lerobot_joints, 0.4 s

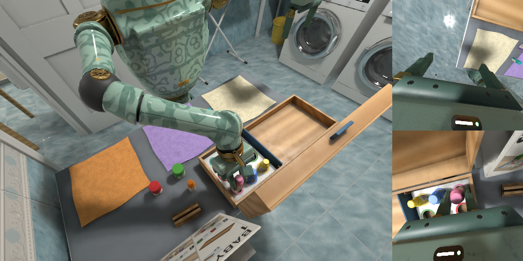R joints 102 17 -112 71 -120 69 -138, 659 -114 883, 38 0 -92, 0 -100 0, 30. L joints 5 133 1 118 151 -80 45, 387 386 1072, 0 0 -100, 0 -100 0, 110. Torso joints 284. Base. Camera 771 -288 1422, -52 27 -81, 56 83 -8
{"right_j1.pos": 102.1, "right_j2.pos": 17.5, "right_j3.pos": -111.5, "right_j4.pos": 70.9, "right_j5.pos": -120.2, "right_j6.pos": 68.9, "right_j7.pos": -138.4, "right_grip.pos": 27, "left_j1.pos": 5.3, "left_j2.pos": 133.1, "left_j3.pos": 0.9, "left_j4.pos": 118.2, "left_j5.pos": 150.9, "left_j6.pos": -80.2, "left_j7.pos": 45.4, "left_grip.pos": 100, "t1.pos": 283.5, "forward.pos": 0.0, "left.pos": 0.0, "turn_left.pos": 0.0}

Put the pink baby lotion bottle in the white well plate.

{"right_j1.pos": 101.3, "right_j2.pos": 17.3, "right_j3.pos": -111.6, "right_j4.pos": 70.3, "right_j5.pos": -120.4, "right_j6.pos": 68.2, "right_j7.pos": -138.3, "right_grip.pos": 0, "left_j1.pos": 5.3, "left_j2.pos": 133.1, "left_j3.pos": 0.9, "left_j4.pos": 118.2, "left_j5.pos": 150.9, "left_j6.pos": -80.2, "left_j7.pos": 45.4, "left_grip.pos": 100, "t1.pos": 283.5, "forward.pos": 0.0, "left.pos": 0.1, "turn_left.pos": 0.0}
